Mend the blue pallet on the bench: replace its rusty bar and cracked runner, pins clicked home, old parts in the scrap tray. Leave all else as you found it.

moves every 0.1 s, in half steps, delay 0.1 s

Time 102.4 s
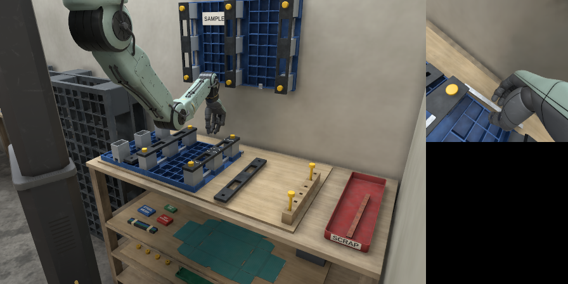C524 R498643592484595474549531582025t519534648i530578650m508578650r487549580e462591501

R520562527
R514548520
R506528513
R502512507
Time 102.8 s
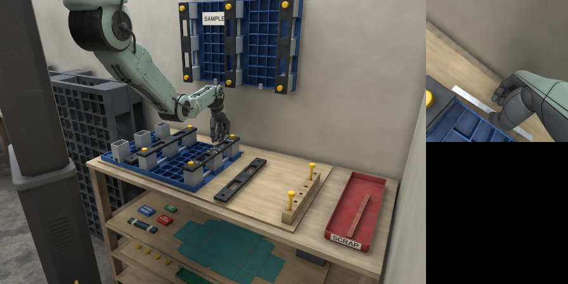C524 R502655597484595474550531581025t519534648i530578650m508578650r487549580e466585506

hold
hold
R498500499500500500500
hold
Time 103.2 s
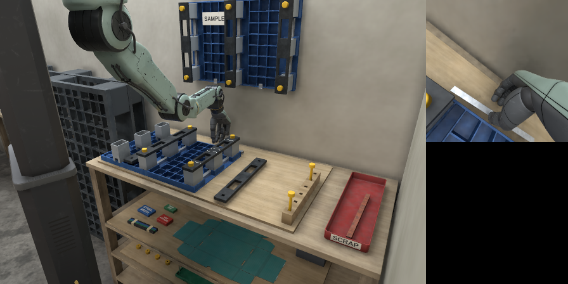C524 R502656597484595475550530581025t519534648i530578650m508578650r487549580e466584506

R500500500
R507502494
R515504488500498500500
R518510485
R518516487500498500500
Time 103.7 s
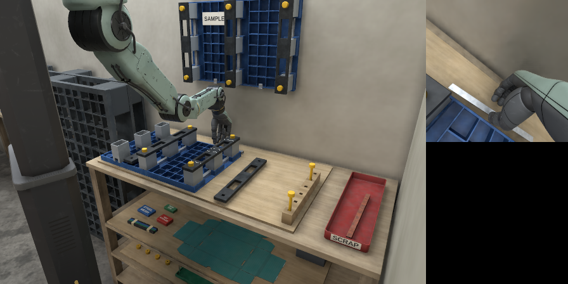C524 R505657595484595475550530582025t519534648i530578650m508578650r487549580e467585505

R511516493503498497500
R504510500511498493500
R501506503516500491500
R504504506519500488500
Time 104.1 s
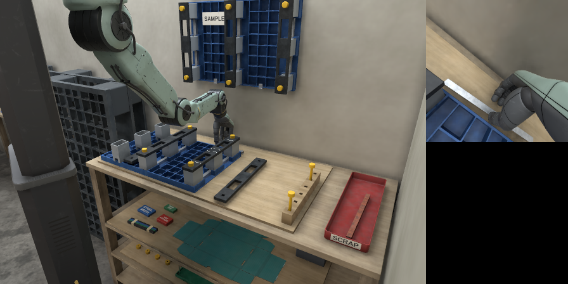C524 R507660595488597480549524584026t519533648i530578650m508578650r487549580e467587503

R504506506522500487500
R502510505523500485500t501504500
R501512503519500488500t501506500
R500516500514500492500t501508499
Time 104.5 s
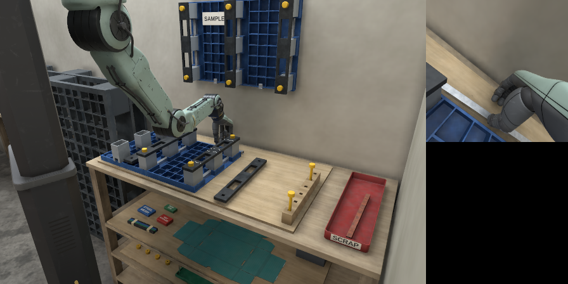C524 R508658597498600497551504586031t519528649i530578650m508578650r487549580e462596493

Rt501510499
R501520503503500497500t502511499
R501520503503500499500t502512499
hold
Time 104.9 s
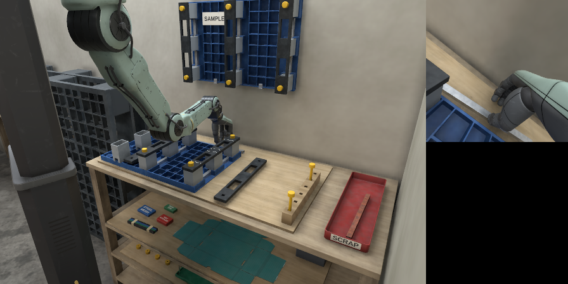C524 R508658597500600500551500586028t518531649i530578650m508578650r487549580e461597491

Rt502510498
R500510500t502509498
R502498501
R500494500495500502500t502505499
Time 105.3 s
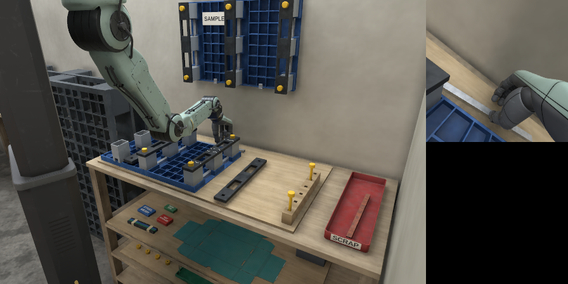C524 R508658597500600500551501586020t520540648i530578650m508578650r487549580e461598491

R497496497489500507500t501502500
R496500494483500511500t500497501
R496502492478500513500t499494501
R498504493479500511500t499494501
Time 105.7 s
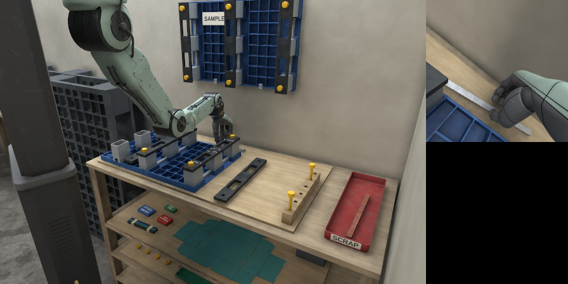C524 R507658595493599489551512585019t520540648i530578650m508578650r487549580e463595495

R500504496484500509500t499495500
R499506497492500505500
R499508497t500499500
R501508498
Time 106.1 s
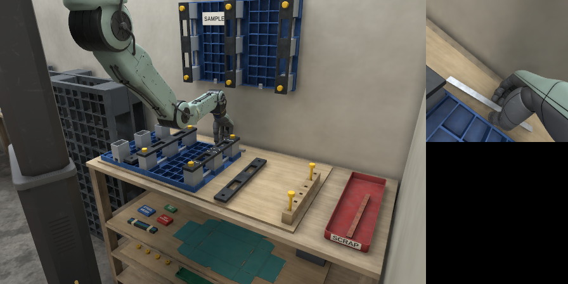C524 R506659594488597480550524583025t519534648i530578650m508579650r487549580e466589501

hold
hold
Ri501501500
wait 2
R498502499
hold
Ri500501501
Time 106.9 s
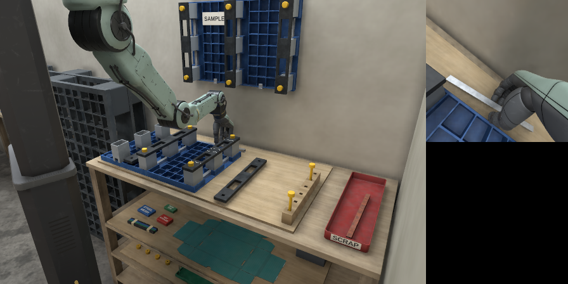C524 R507660594488597480550523584025t520534648i531578650m508579650r487549580e466589501

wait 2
R500502500501500498500
R500502500505498498500i500502500
R501502503513496494500
R502502505519496490500
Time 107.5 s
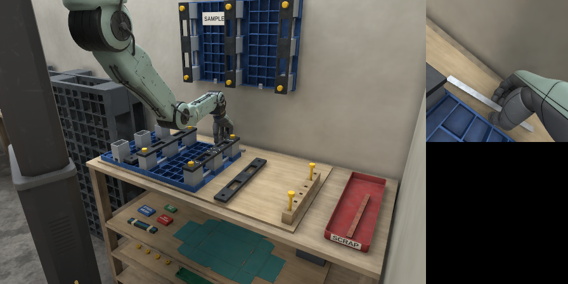C524 R507660594489598482549521584024t520534648i531577650m508579650r487549580e465590499

R502502507519494488500
R500502506519494488500
R500504504516496491500i500499500
R501504503510498495500
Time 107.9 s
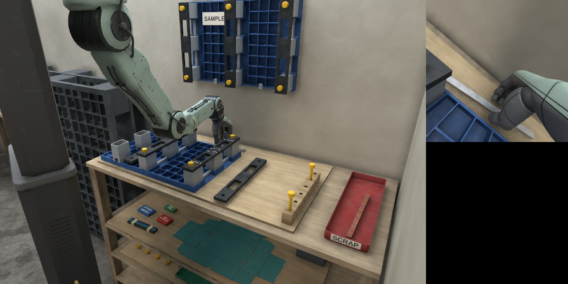C524 R507660596498600495547505588026t519534649i531579650m508579650r487549580e462597492

hold
hold
hold
Rt500503500i500496500m500497500
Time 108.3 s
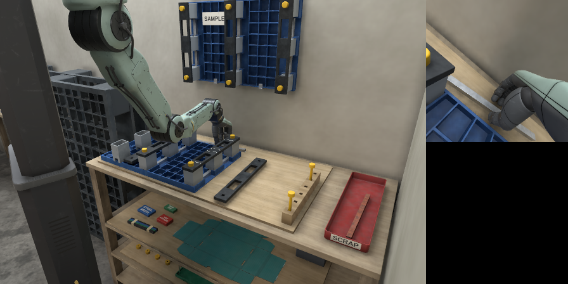C524 R508661597500600500546500589025t520534649i531578650m508579650r487549580e461598490

R500498500t500505500i500495500m500494500
Ri500495500m500496500
R500502500t500499500i500495500m500495500
Ri500495500m500496500
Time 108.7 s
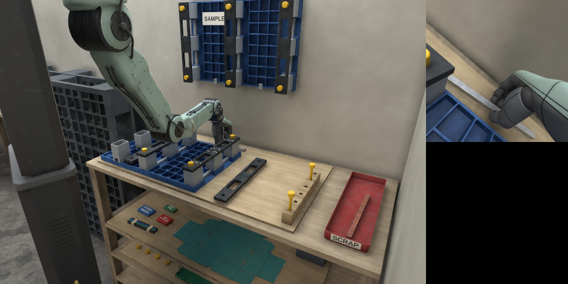C524 R508661597500600500546500589016t520537649i531572650m508573650r487549580e461598490

Rm500496500
Rt501514497i499494498m500496498r500500498
Rt503529491i498488495m499491495r500500496
Rt504536485i497485493m499487492
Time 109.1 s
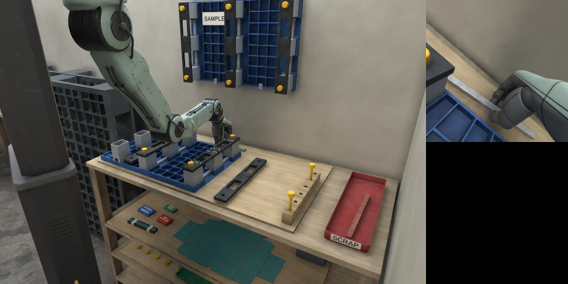C524 R508661597500600500546500589010t520540648i531569650m508569649r487549578e461598490

R500498500t504531487m499487493r500500496
R500492500t503529489i497484494r500500497
R500484500t503525491i498485495m500488495r500500497
R500470500t503524491m500489495r500500497
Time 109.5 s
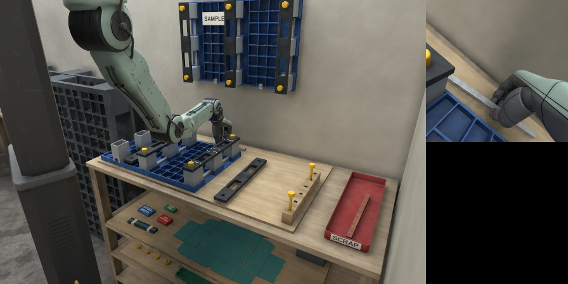C524 R507660597500600500546500589009t520541648i531569650m508570649r487549574e461598490

R500462500t502522492i498487495m500490496r500501497
R500464500t502520494i497489496m499490496r500501497
R500474500t502518494i497490496m499491496r500501497
R500486500t502516494i498491496m499492496r500501497
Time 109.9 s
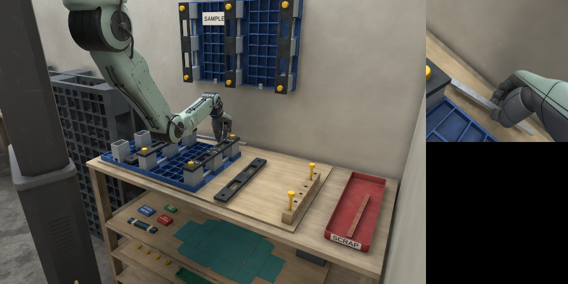C524 R507653597500600500546500589009t519541648i531569650m508570649r487550570e461598490

Rt502515495i499491497m499493497
Ri499492497r499502499
Rt502518494i498490496m500492496
R500496500t502519494
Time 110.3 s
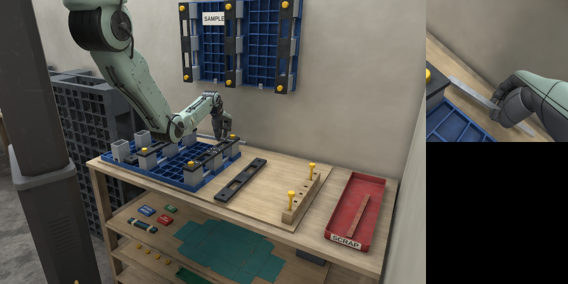C524 R507652597500600500546500589010t519540648i531569650m508570649r486552568e461598490

R500486500
R497470501t502520493
R495446502500498500500
R488424504500494500500
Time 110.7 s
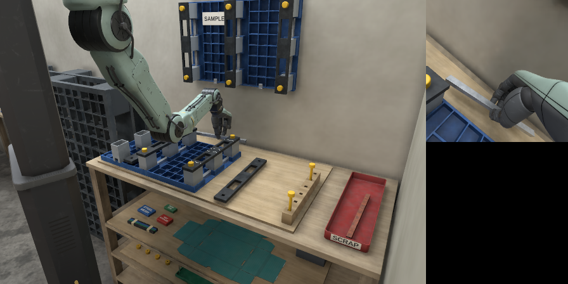C524 R507646597500600500546500589009t519541648i531569650m509570649r486552568e461598491

R471414509500488500500
R454416515500482500500i498489496m499491496
R434434522500474500500t503520493
R419456530499466502500
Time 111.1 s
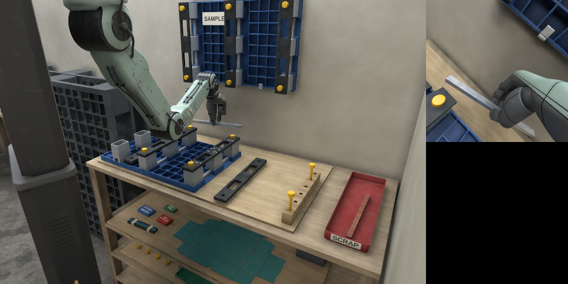C524 R500630599501600501536499593009t519541648i531569650m508570649r486552568e460597493

R412478531499464502500
R412490529500464500500
R411494527500464500500
R409492522499464502500
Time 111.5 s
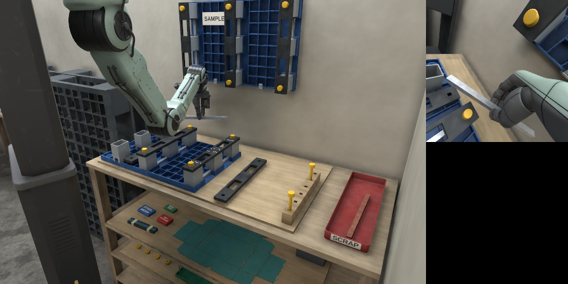C524 R480626606501600500509500600009t520541648i531569650m508570649r486552568e456595497

R409492515499464502500
R410494512500464500500
R410494507500464500500
R409492503499464502500
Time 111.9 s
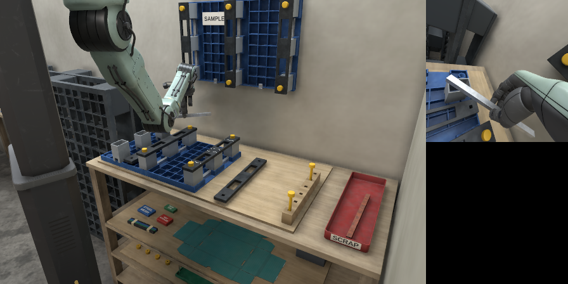C524 R460624610501600500481500598009t520541648i531569650m508570649r486552568e452593501

R409492498501464503500
R408492494501464503500
R407492487499464502500
R406492482500464500500
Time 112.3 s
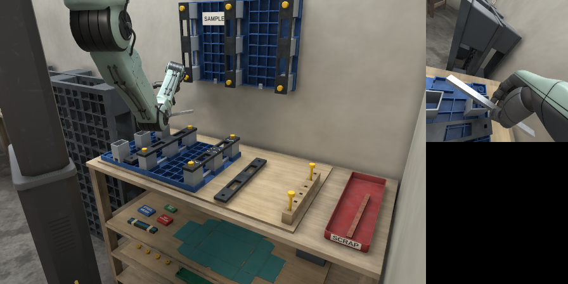C524 R439623609500600500455500589009t520541648i531569650m508570649r486552568e446593503

R406494478500464500500
R407496476499464502500
R408506472499464502500
R410520471499466502500
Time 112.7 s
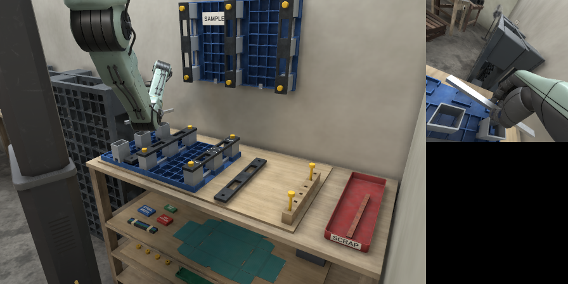C524 R415623603501600501429500571009t520541648i531569650m508570649r486552568e438593503

R422548475499472502500
R439570482499478502500
R460588487499484502500
R477594492500490500500
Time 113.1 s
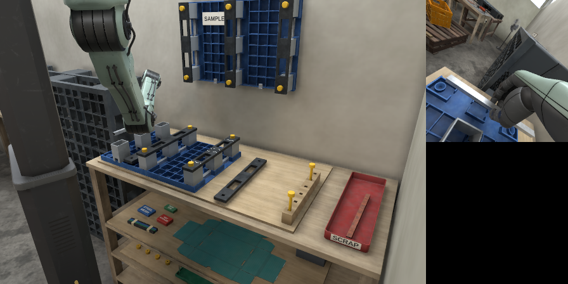C524 R402635599500600500418500557009t520541648i531569650m508570649r486552568e434594502

R491582497
R498562499
R502542501
R502528501
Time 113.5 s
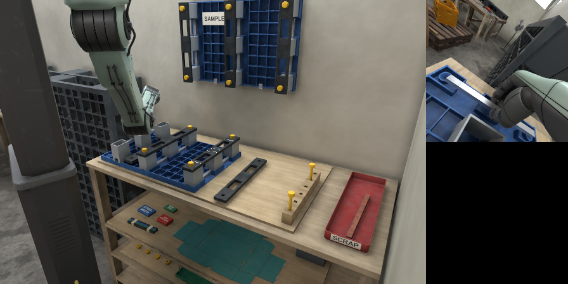C524 R400652598500600500416500555009t520541648i531569650m508570649r486552568e433595500

R502514501
R500504500
hold
hold
hold
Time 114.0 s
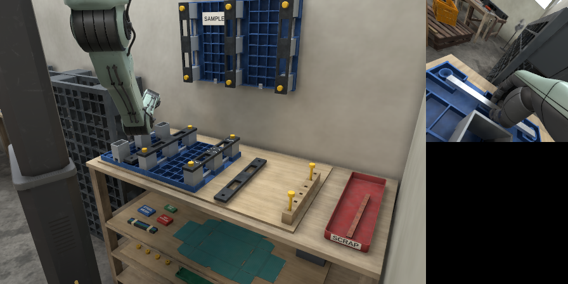C524 R400654598500600500417500555009t520541648i531569650m508570649r486552568e433595500

Rt501510497i499495498m499495498
Rt499500500i500499500m500499500
Rt500499500i500501500m500501500
R500498500
R500498500t500500499i500501500m500501500
R499498497i500501500m500501500
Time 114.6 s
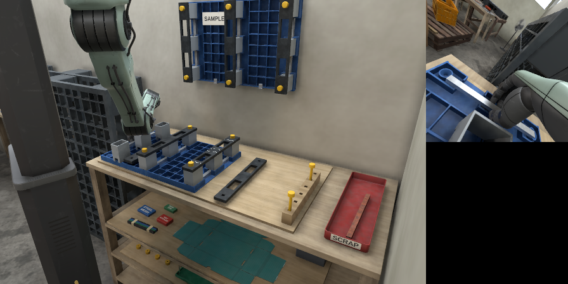C524 R400654599500600500417500555013t519538648i531570650m508571649r486552568e433595500

R493498489t500496500i500505500m500505500r500500501
R487500478t500494500i500507500m500506500r500498505
R475500463t500495501r500499506
R467500451t500499500r500499506
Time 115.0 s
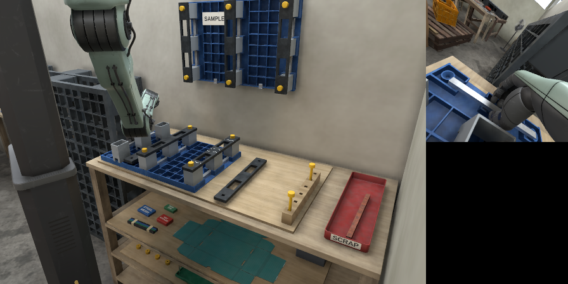C524 R398654595500600500417500555023t519534648i531576650m508576649r486551571e432598495

R469502452m500501500r501499506
R474502461t500501500r501498505
R487502478r501498504
R496504494r500499502
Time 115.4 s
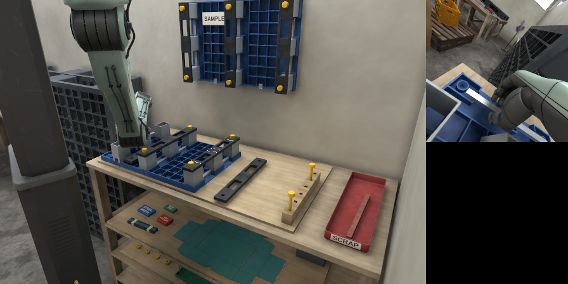C524 R392654586500600501417500555025t519534648i531578650m508577649r487549577e430603488

hold
hold
hold
hold
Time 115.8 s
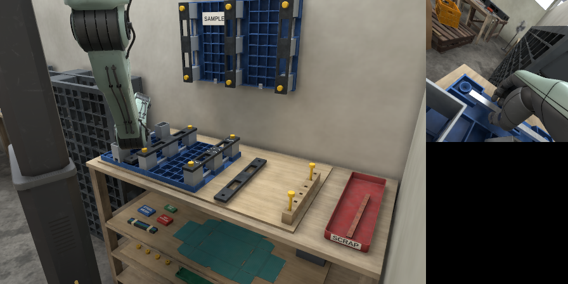C524 R391655586500600500417500555025t519534648i531578650m508578649r487548579e430603488

R500498500t500503500i500496500m500498500
Rt500506500i500495500m500496500
Rt500506500i500495500
Rt500501500i500495500m500496500
Rt500497500i500496500m500496500
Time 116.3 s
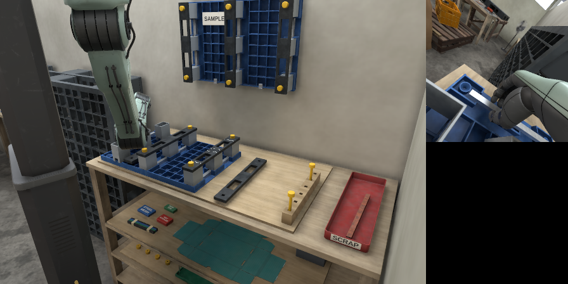C524 R391654586500600500417500555017t519538649i531573650m508574649r487548579e430603488

Ri500497500m500496500
Rt501507499i499497499m500499500
Rt502522494i498491497m499493497r500500497
R500502500499500497500t504534487i497485493m499488493r500500496
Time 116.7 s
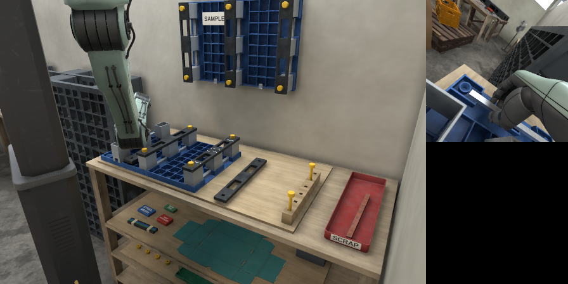C524 R391654586500600500417500555014t519537648i531569650m508570649r487548579e430603488

R497500501496500494500t504532487i497483493m499486493
R492500504490500486500t504529488r500500497
R489502507487500482500t503527489m499488494r500500497
R489502507489500483500t503526490i498484494m499488495r500500497
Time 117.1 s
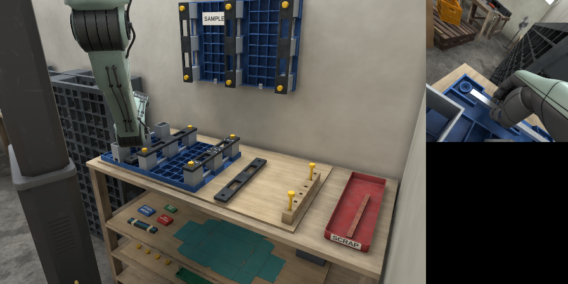C524 R391655586506600496417507555009t519542648i530569650m508570649r487548575e428601491

R490502505490498486500t503524491i498485494m499489495r500501497
R492502505495498492500t503522492i498486495m500490496r500501497
R489502507497500497500t502521493i497487495m500491496r500501497
R489502507t502519494r500501497
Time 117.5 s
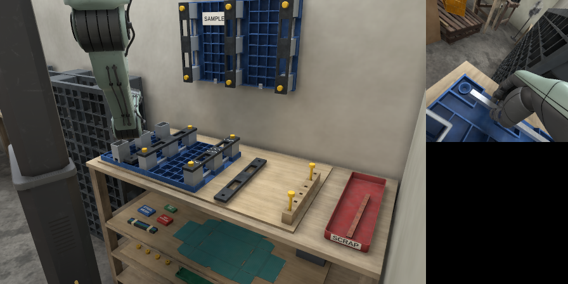C524 R388655587516598489418520554009t519542648i531569650m508570649r487549571e424596498

R491502507502500501500t502518494i498488496m499491496
R497502503505500504500i498489496m499492496r500501498
R500500500507500509500t502519494i499491497m500495497r500502499
R503502497510500514500t501518494m500496498
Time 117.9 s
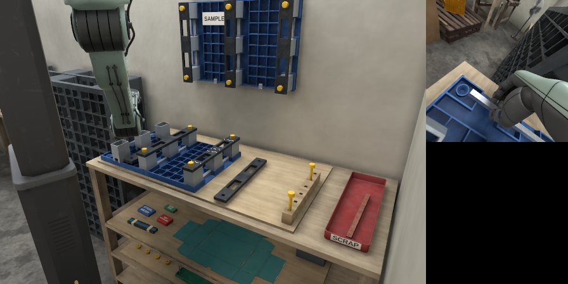C524 R387656588515598490418518554009t519540649i530568650m507568649r487551568e425597497

R506504496513500518500i499492497
R506506496513500518500
R505508498510500514500t501517495
R505514498505500508500
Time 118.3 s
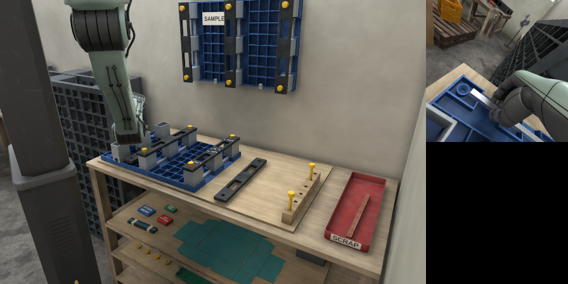C524 R388657587504600498417504555010t519540648i531569650m508569649r487552567e428601491

R503520497
R503514499
R500504500
hold
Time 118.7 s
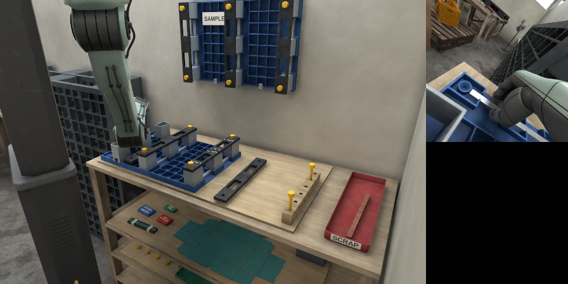C524 R388660587500600500417500555010t519540648i531569650m508569649r487552567e429602489

hold
R500502500t500508498i499495499m500497499
Rt499500500i500499500m500499500
Rt500499500i500501500m500501500
hold
R503500499t500499500i500501500m500501500
R503498499i500501500m500502500
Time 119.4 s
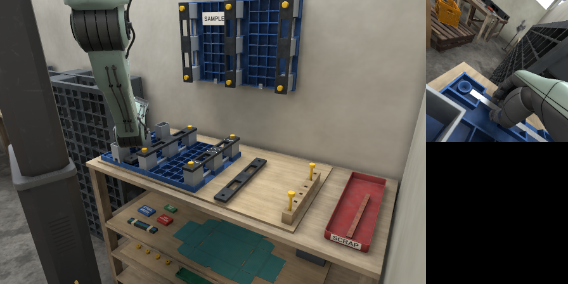C524 R388660587500600500417500555013t519538649i531571650m508571649r487552567e429602489

R500494500t500495500i500505500m500505500r500500501
R500486500t500492500i500511499m500510500r500498505
R500476500t500490500i500513500m500512501r500499506
R500462500t500490500i500512500m500512501r500499506
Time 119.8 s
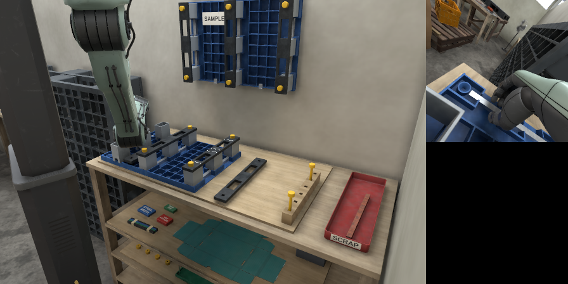C524 R388657587500600500417500555030t519531649i531580650m508580649r487550572e429602489

R501436496500502500500t500489500i500511501m500511501r500499506
R502414494500508500500t500489500i500511500m500511500r500498505
R501420485500520500500t500489500i500511500m500511500r500498504
R502436477498530499500t500489500i500511500m500511500
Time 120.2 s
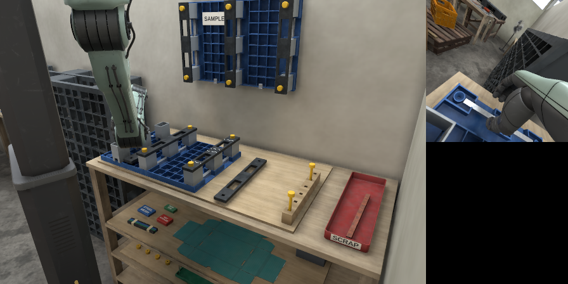C524 R389641586500600501421499562058t519518649i531594650m508595650r487549578e429603488

R504460472497534501500t500489500i500511500m500511500
R506478472499536502500t500488500i500511500m500511500r500500501
R506488472500536500500t501488500i500511500m500511500
R504488472498536499500t501488500i500511500m500511500
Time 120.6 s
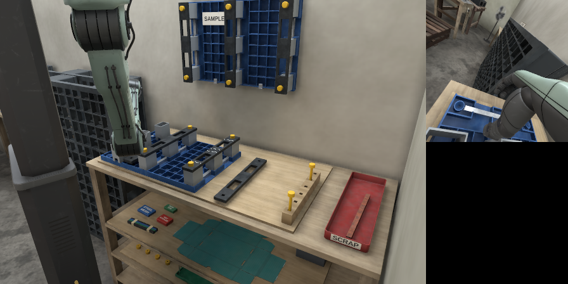C524 R390635580499600501438499579082t519505649i531607650m508607650r487548579e428606481

R504488472498536499500t500490500i500509500m500509500
R504488472501536498500t500495500
R504488472501536498500
R506488472500536500500
